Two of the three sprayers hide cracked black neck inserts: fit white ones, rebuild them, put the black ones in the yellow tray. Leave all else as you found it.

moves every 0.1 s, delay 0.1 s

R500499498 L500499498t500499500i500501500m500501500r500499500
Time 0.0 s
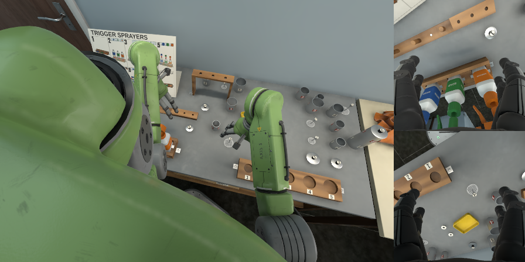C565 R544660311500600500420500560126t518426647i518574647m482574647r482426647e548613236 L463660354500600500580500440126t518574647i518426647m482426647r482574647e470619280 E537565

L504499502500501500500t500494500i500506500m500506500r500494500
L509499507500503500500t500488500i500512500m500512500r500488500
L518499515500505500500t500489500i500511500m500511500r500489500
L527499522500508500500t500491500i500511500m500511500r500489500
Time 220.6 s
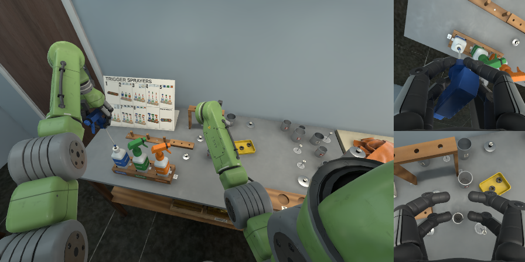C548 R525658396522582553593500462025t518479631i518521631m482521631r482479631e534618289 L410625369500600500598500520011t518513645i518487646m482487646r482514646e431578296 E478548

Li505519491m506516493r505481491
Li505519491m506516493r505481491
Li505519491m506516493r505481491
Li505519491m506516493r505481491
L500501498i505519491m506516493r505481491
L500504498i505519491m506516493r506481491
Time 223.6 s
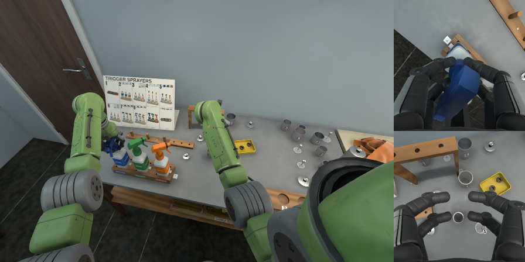C548 R525658396522582553593500462025t518479631i518521631m482521631r482479631e534617290 L410662369498600507585498552011t518513645i518487646m482487646r482514646e433602290 E478548

L501500498496500499500t499489495i506519491m506516493r506481491
L501501498497500499500i506519491m506516493r506481491
L501501498i506519491m506515493r506481491
Li506519491m506516493r506481491
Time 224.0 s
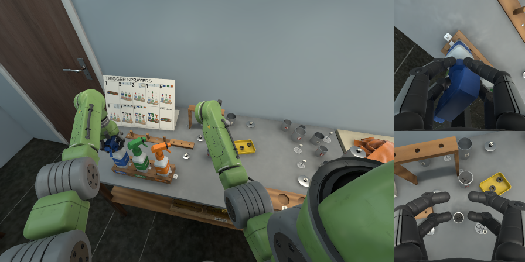C548 R525658396522582553593500462025t518479631i518521631m482521631r482479631e534617289 L410663369500600500585500552011t518513645i518487646m482487646r482513646e432596294 E478548

Li506519491m506516493r506481491
Li506519491m506515494r506481492
Li506519491m506515494r506481492
Li506520491m506515494r506481492
L501499497500501500500i506520491m506516493r506481491
L501499497500507500500i506520491m506516493r506481491
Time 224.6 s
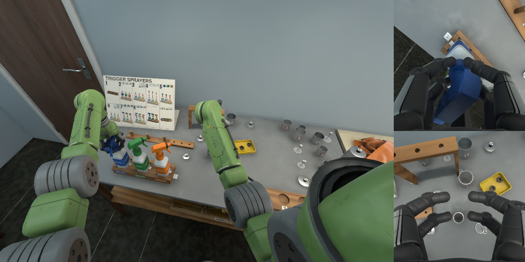C548 R525658396522582553593500462025t518479631i518521631m482521631r482479631e534617289 L410664369500600500585500552011t518513645i518487646m482487646r482513646e432595295 E478548

L501498497500516500500i506520491m506515494r506481492
L501498497500529500500i506520491m506515494r506481492
L501499497500541500500i506520491m506515494r506481492
L501499497500549500500i506520491m506515493r506481491
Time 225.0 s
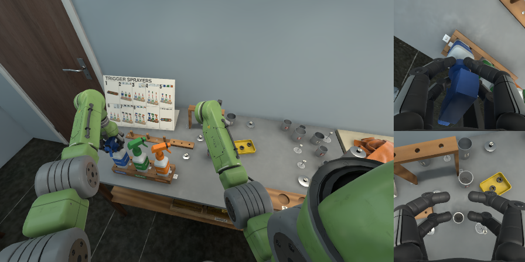C548 R525658396522582553593500462025t518479631i518521631m482521631r482479631e534617289 L410664369500600500595500532011t519513645i518487646m482487646r482513646e432596294 E478548

L501499497500552500500i506520491m506516493r506481491
L501499497500553500500i506520491m506516493r506481491
L501499497500554500500i506520491m506516494r506481492
L501499497500554500500i506520491m506516494r506481492
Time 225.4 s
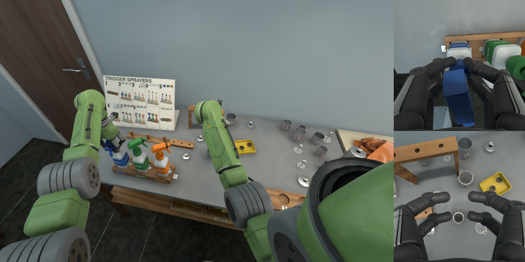C548 R525658396522582553593500462025t518479631i518521631m482521631r482479631e534617289 L410664369500600500593500463011t519513645i518487646m482487646r482513646e432598294 E478548

L501499497500554500500i506520491m506516494r506481492
L501499497500554500500i506520491m506516493r506481491
L501499497500554500500i506520491m506516493r506481491
L501499497500553500500i506520491m506516493r506481491
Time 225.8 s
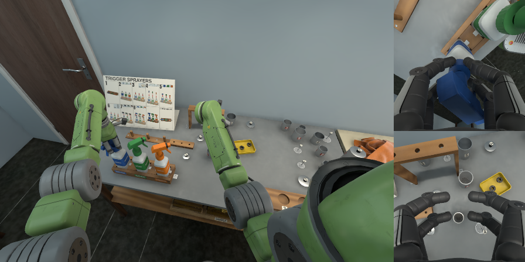C548 R525658396522582553593500462025t518479631i518521631m482521631r482479631e534617289 L410664369500600500541500409011t519513645i518487646m482487646r482513646e432599294 E478548

L501499497500553500500i506520491m506516493r506481491
L501499497499554500500i506520491m506516493r506481491
L501499497499554500500i506520491m506516493r506481491
L501499497500554500500i506520491m506516493r506481491
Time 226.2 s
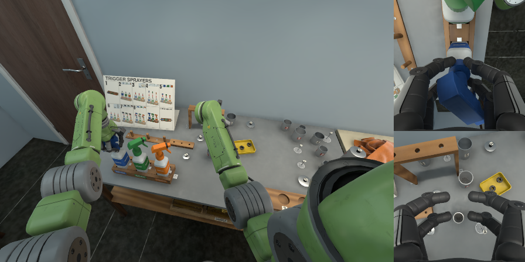C548 R525658396522582553593500462025t518479631i518521631m482521631r482479631e534617289 L410664369500600500467500406011t519513645i518487646m482487646r482513646e432600294 E478548

L501499497500554500500i506520491m506516493r506481491
L501499497500554500500i506520491m506516493r506481491
L501499497499553500500i506520491m506516493r506481491
L501499497500553500500i506520491m506516493r506481491
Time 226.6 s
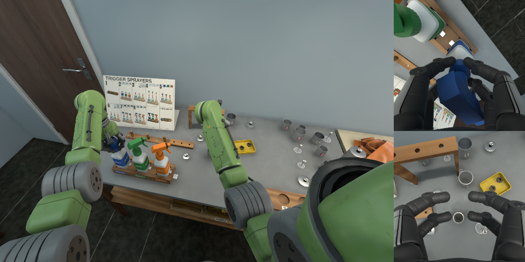C548 R525658396522582553593500462025t518479631i518521631m482521631r482479631e534617289 L410664369500600500416500446010t519513645i518487646m482487646r482513646e432601294 E478548

L501499497500552500500i506520491m506516493r506481491
L500499497500547500500i506520491m506515493r506481491
L500499497500540500500i506520491m506515494r506481491
L500499497500528501500i506519491m506515494r506481491
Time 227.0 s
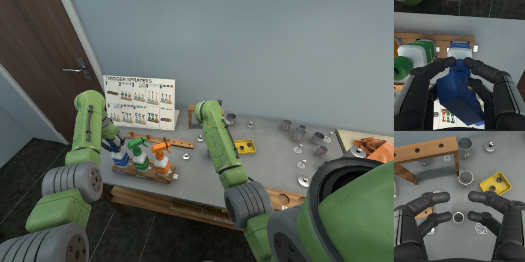C548 R525658396522582553593500462025t518479631i518521631m482521631r482479631e534617289 L410664369500600500401500517010t519513645i518487646m482487646r482513646e432601294 E478548

L501499497500518501500i506519491m506515494r506481491
L501498497500509500500i506519491m506515493r506481491
Li506519491m506515494r506481491
Li506519491m506515494r506481491
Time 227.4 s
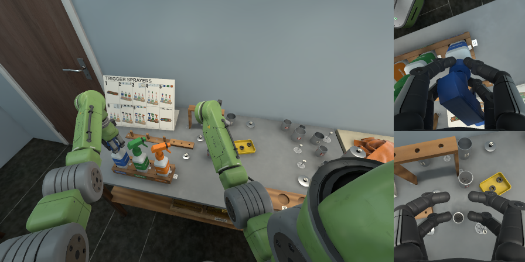C548 R525658396522582553593500462025t518479631i518521631m482521631r482479631e534617289 L410664369500600500415500552010t519513645i518487646m482488646r482513646e432602294 E478548

Li506519491m506515494r506481491
Lt499493497i503514494m503511496r503486494
Lt500498499i501504499m501503499r501496499
L500499497500499500500t500501500i500499500m500499500r500501500
Lt500501500i500499500m500499500
L500499498500497500500t500501500i500498500m500498500r500501500
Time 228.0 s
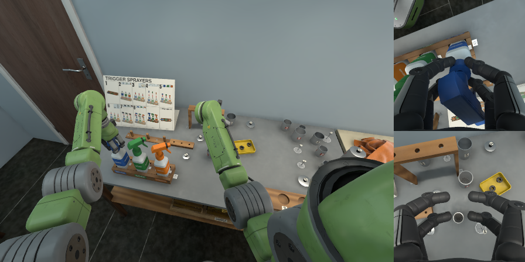C548 R525658396522582553593500462025t518479631i518521631m482521631r482479631e534617289 L410664369500600500415500552013t519515645i518486646m482487646r482515647e432602294 E478548

L500499498500492500500t500502500i500498500m500498500r500502500
L500499497500483500500t499506500i500493500m500492500r500507500
L500499497500471500500t499508501i500492500m500490500r500509500
L500499497500459500500t499507501m500493500r500508500
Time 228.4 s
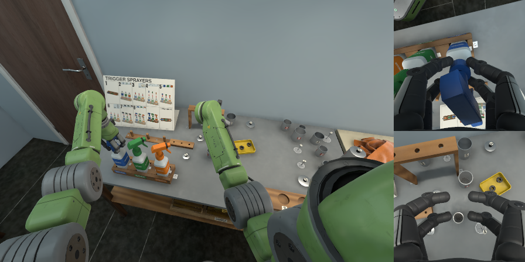C548 R525658396522582553593500462025t518479631i518521631m482521631r482479631e534617289 L410664369500600500407500537023t519520646i518481646m482482646r482519647e431601294 E478548

L500498498500452500500t500502501i500497500r500503500
L501499498500448500500r500499500
L501499498500447500500
L501499498500447500500r500499500
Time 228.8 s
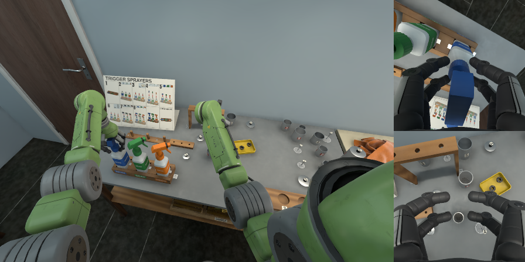C548 R525658396522582553593500462025t518479631i518521631m482521631r482479631e534617290 L410664369500600500405500469031t518523647i518476647m482477646r482524647e431600294 E478548

L500498498500448500500
L500499498500447500500
L500499498500447500500
L500499498500447500500
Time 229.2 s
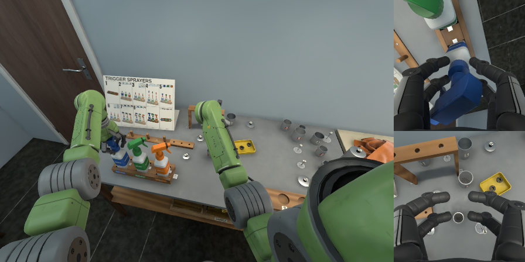C548 R525658396522582553593500462025t518479631i518521631m482521631r482479631e534617289 L410664369500600500452500412031t518523647i518477647m482477646r482523646e431598295 E478548

L501499498500447500500
L501499498501447500500
L501498498501447500500
L500499497500447500500
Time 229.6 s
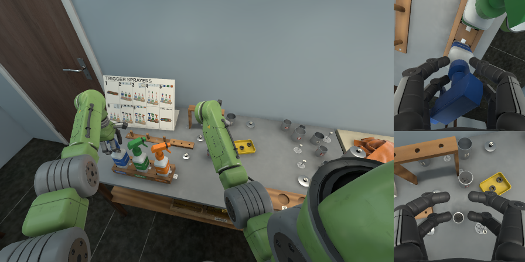C548 R525658396522582553593500462025t518479631i518521631m482521631r482479631e534617289 L410664369500600500516500401031t518523647i518477647m482477646r482523646e431595295 E478548

L500499497500447500500
L500499498500447500500
L500499498500447500500
L500498498500447500500
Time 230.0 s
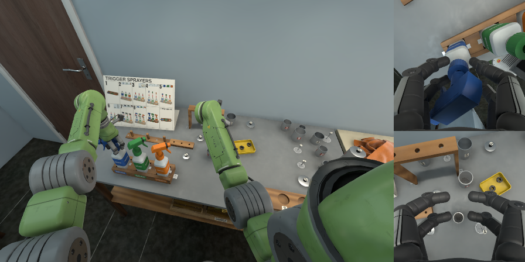C548 R525658396522582553593500462025t518479631i518521631m482521631r482479631e534617290 L410664369500600500585500447031t518523647i518477647m482477646r482523646e431592295 E478548

L501499498500448500500
L501499497500449500500
L501499497500454501500
L500499497501461501500
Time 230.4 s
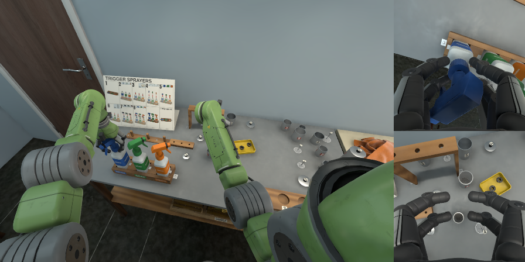C548 R525658396522582553593500462025t518479631i518521631m482521631r482479631e534617289 L410664369500600499598500518031t518523647i518477647m482477646r482523646e431586296 E478548

L500499498501472500500
L500499498500482500500
L501498498500492500500
hold
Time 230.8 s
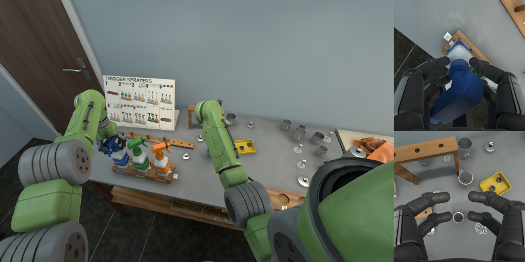C548 R525658396522582553593500462025t518479631i518521631m482521631r482479631e534617290 L410664369500600500586500552031t518523647i518477647m482477646r482523646e431584296 E478548

hold
L500499498500500500500
hold
hold
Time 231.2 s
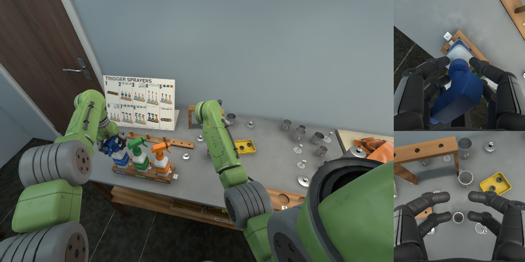C548 R525658396522582553593500462025t518479631i518521631m482521631r482479631e534617289 L410664369500600500585500552031t518523647i518477647m482477646r482523646e431584296 E478548

hold
L501499497500502500500t500496500i500503500m500502500r500497500e500505499
Re499500502 L501499497500503500500t500495500i500505500m500508500r500495500e500509499
L500499497500503500500t500495500m500509500e500509498
L500498498t500495500i500505500m500504500r500495500
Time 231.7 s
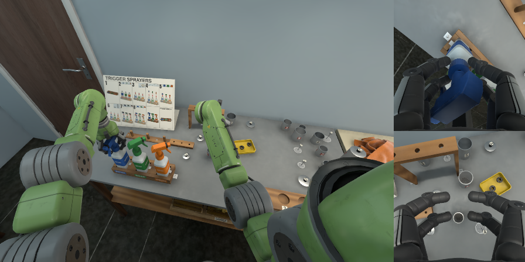C548 R525657396522582553593500462025t518479631i518521631m482521631r482479631e534617289 L410664369500600500586500550025t518520647i518479647m482479646r482521646e431585296 E478548

Lt500495500i500505500m500504500r500495500
L501499498500502500500t500498499i500501500m500501500r500499500
L500499498500507500500t500495498i500506498m500507498r500495498
L500499498500515500500t500492496i500512495m500512495r500490495
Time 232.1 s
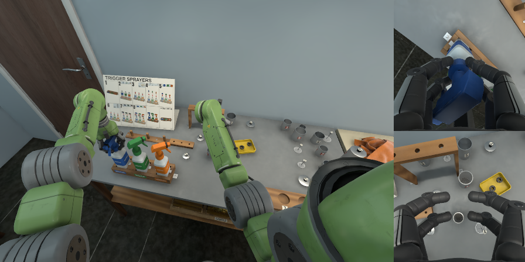C548 R525657396522582553593500462025t518479631i518521631m482521631r482479631e534616289 L410663369500600500588500548019t518517647i518482647m482484647r482516647e431586296 E478548

L500499497500528500500t500490496i500514494m500513495r500488495
L501499497501539500500i500512495
L501499498501547500500t500491497i500512496m500512496r500489497
L501498498500551500500t499491496i500513495m500513495r500488496
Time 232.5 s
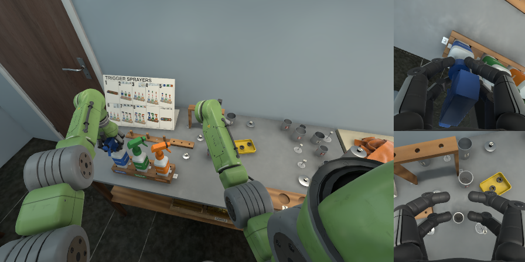C548 R525657396522582553593500462025t518479631i518521631m482521631r482479631e534616289 L410663369500600500599500514014t519515646i518485645m482487645r482514645e431588295 E478548

L501498497500552500500t499489496i500515494m500514494r500487495
L501499498500552500500t499488495i500517493m500516493r500485493
L501499498500553500500m500517493r500484493
L501498498500553500500i500517493
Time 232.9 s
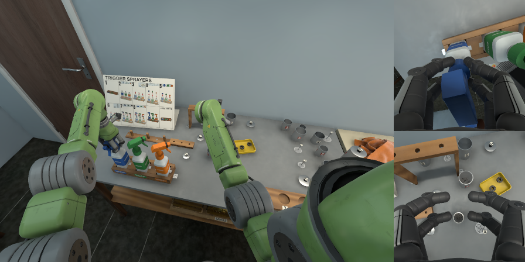C548 R525657396522582553593500462025t518479631i518521631m482521631r482479631e534616289 L410663369500600500583500444013t519514646i518485646m482487645r482513645e432592295 E478548

L501498497500553500500
L501499497500553500500
L501499498500553500500
L501499497500553500500
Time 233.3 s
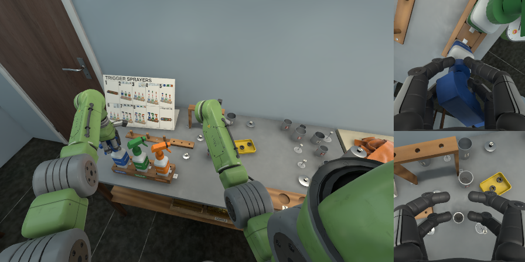C548 R525657396522582553593500462025t518479631i518521631m482521631r482479631e534616289 L410664369500600500531500405012t519514646i518485646m482487646r482512645e432595294 E478548

L501499497500552500500
L501499497500552500500
L501499497500553500500
L501499497500553500500
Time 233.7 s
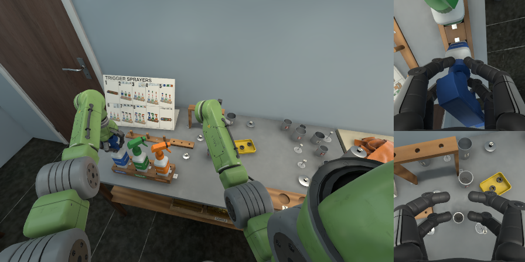C548 R525657396522582553593500462025t518479631i518521631m482521631r482479631e534616289 L410664369500600500450500413012t519514646i518485645m482487646r482512645e432597294 E478548

L501499497499553500500
L501499497499553500500
L501499497500553500500
L501499497500551500500
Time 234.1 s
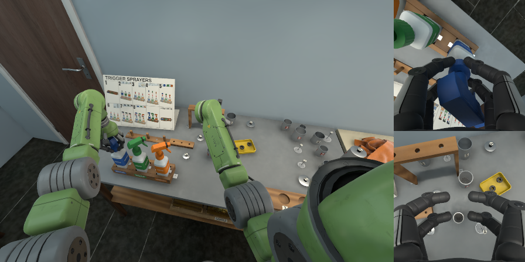C548 R525657396522582553593500462025t518479631i518521631m482521631r482479631e534616289 L410664369500600500407500463012t519514646i518486645m482488646r482512645e432598295 E478548

L501499497500546500500
L501499497500540500500
L501498497500529500500
L501498497500519500500
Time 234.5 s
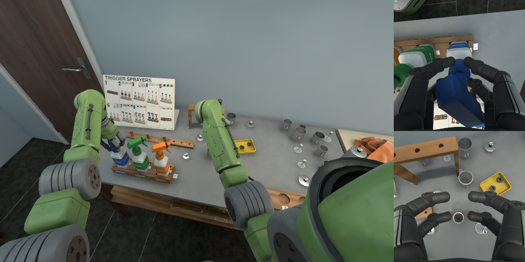C548 R525657396522582553593500462025t518479631i518521631m482521631r482479631e534616289 L410664369500600500407500536012t519514646i518486645m482488645r482512645e431599294 E478548

L501498497500510500500
hold
Lt499489496i500515494m500515494r500487494
Lt499488495i500517493m500516492r500485493
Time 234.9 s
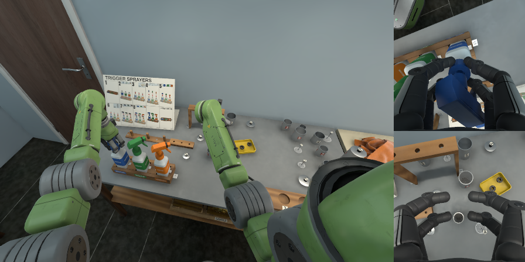C548 R525657396522582553593500462025t518479631i518521631m482521631r482479631e534616289 L410664369500600500415500553012t519514646i518486645m482488645r482513645e432599294 E478548

Lm500516493
L500499497t499493497i500511496m500510496r500490496
L500498497500499500500t499502499i500500499m500498499r500501499
Lt499508500i500492501m500490501r500509501
L500499497500498500500t499508500i500491501m500489501r500510501
L500499497500492500500t500507501i500491501m500489502r500510502
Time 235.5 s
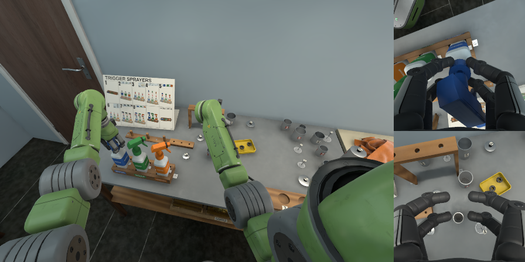C548 R525657396522582553593500462025t518479631i518521631m482521631r482479631e534616289 L410664369500600500414500552018t519518646i518484646m482485645r482516645e431599295 E478548

L500499497500485500500t500503501i500496501m500495501r500505501
R500499499 L501499498500472500500t500500501i500499500m500499500r500501500
L501499498500460500500t500499500r500499500
L501499498500452501500m500501500
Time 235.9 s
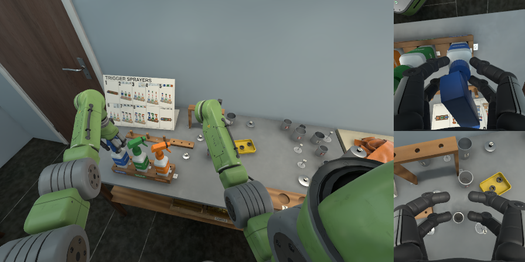C548 R525657396522582553593500462025t518479631i518521631m482521631r482479631e534616290 L410664369500600499403501524031t518524647i518476647m482476647r482524647e431599295 E478548

L500499498500449501500
L500498498501448500500
L500498498501448500500
L501499497500447500500e499495500
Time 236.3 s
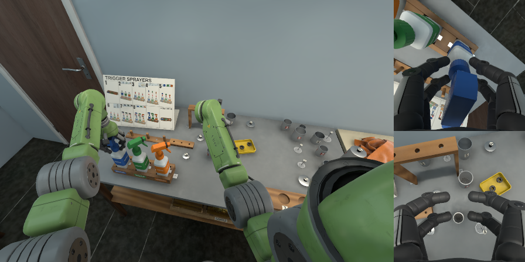C548 R525657396522582553593500462025t518479631i518521631m482521631r482479631e534616290 L410664369500600500411500454030t518523647i518477647m482477647r482523647e431597295 E478548

L501499498500447500500
L500499498500447500500
L500499498500447500500
L500499497500447500500
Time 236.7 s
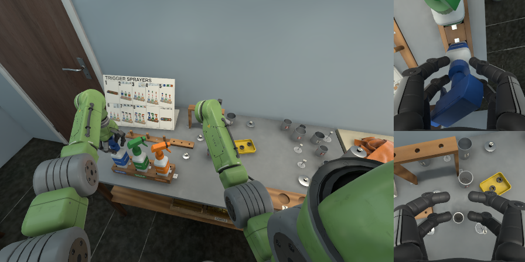C548 R525657396522582553593500462025t518479631i518521631m482521631r482479631e534616290 L410664369500600500468500405030t518523647i518477647m482477647r482523647e431594295 E478548

L501499497501447500500e500498499
L500499497501448500500e500502499
L500499498500447500500e499501500
L500498499500447500500
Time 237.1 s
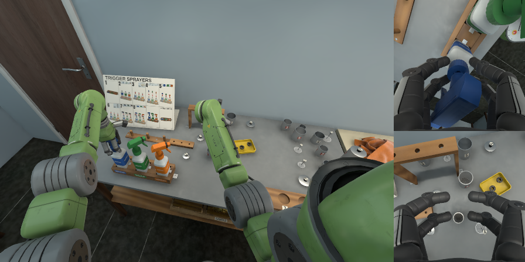C548 R525656396522582553593500462025t518479631i518521631m482521631r482479631e534616290 L410664369500600500541500409030t518523647i518477647m482477647r482523647e431593295 E478548

L501499498500447500500
L501499498500447500500
L500499497500447500500
L500498498501447500500
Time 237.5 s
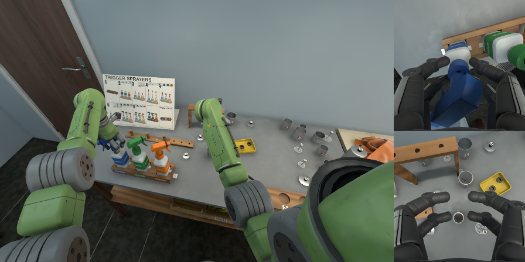C548 R525656396522582553593500462025t518479631i518521631m482521631r482479631e534616290 L410663369500600499589500453030t518523647i518477647m482477647r482523647e431589295 E478548

L500499497501448500500
L501499497500453500500
L501499498500460500500
L501499498500471500500
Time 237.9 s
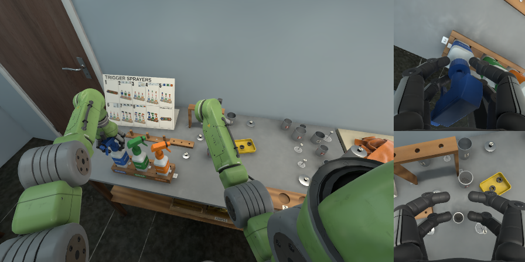C548 R525656396522582553593500462025t518479631i518521631m482521631r482479631e534616290 L410663369500600500595500531030t518523647i518477647m482477647r482523647e431584296 E478548

L500500497500482500500
L500499498500491500500
hold
hold
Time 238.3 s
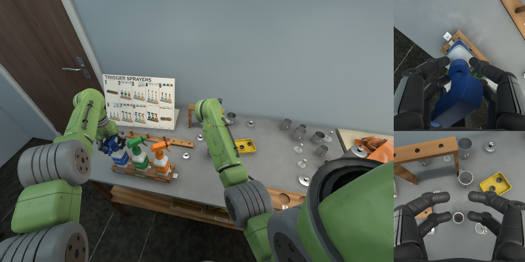C548 R525656396522582553593500462025t518479631i518521631m482521631r482479631e534616290 L410663369500600500585500552030t518523647i518477647m482477647r482523647e431584296 E478548

hold
L500499497500502500500t500495500i500505500m500505500r500495500e500506498
Re499500502 L500499497500503500500e500510499
Re499498502 L501499497500503500500t500495500i500505500m500506500r500495500e500510499
Re499496502 L501498498t500495500i500505500m500506500r500495500e500506500
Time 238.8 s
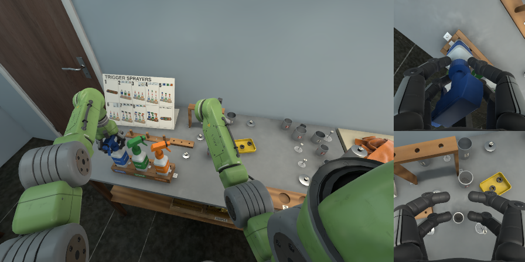C548 R525655396522582553593500462025t518479631i518521631m482521631r482479631e534616290 L410662369500600500586500550023t518519647i518480647m482480647r482520647e431585296 E478548

Re499497502 Lt500498500i500502500m500502500r500498500e500506501
L500500498500502500500t500496498i500506498m500506498r500494498
L500499498500507500500t500493497i500511496m500510496r500490496
L500499498500515500500t500491496i500513495m500512495r500489495
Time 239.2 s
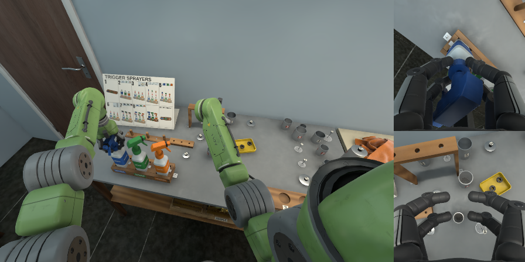C548 R525655396522582553593500462025t518479631i518521631m482521631r482479631e534615290 L410662369500600500588500548018t518517647i518483647m482484647r482516646e431587296 E478548

L501499498500528500500r500490495
L501499498501540500500t500492497
L501498498501547500500r500491497
L500498497500551500500t500492497i500512495m500511495r500491497
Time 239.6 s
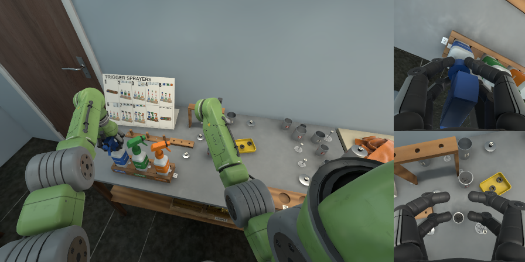C548 R525655396522582553593500462025t518479631i518521631m482521631r482479631e534615289 L410662369500600500599500514014t519515646i518485646m482486646r482513645e431589295 E478548

L500499498500553500500t499491496i500514494m500513494r500489495
L501498498500553500500t499489496i500516494m500515494r500487495
L501498498500552500500t499488495i500516493m500515494r500486494
L501498498500552500500
